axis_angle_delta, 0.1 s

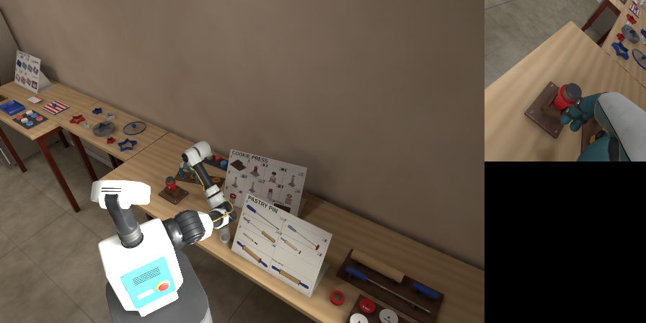R 502 -355 213, -8 -2 -100, 87 50 -8, 73, tips 15 3 124, 24 91 126, 6 90 125, -10 40 66, -22 39 60. Base. Camera -777 -34 1380, 69 -33 -64, -48 -88 -6

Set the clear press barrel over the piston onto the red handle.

position: 0.1 0.1 0.0; rotation: 0.16 0.98 0.08 0.1; thumb: 0.0 0.0 0.0; index: 0.0 0.0 0.0; middle: 0.0 0.0 0.0; ring: 0.0 0.0 -0.1; little: 0.0 0.0 0.0
base: -4.7 2.2 -6.4
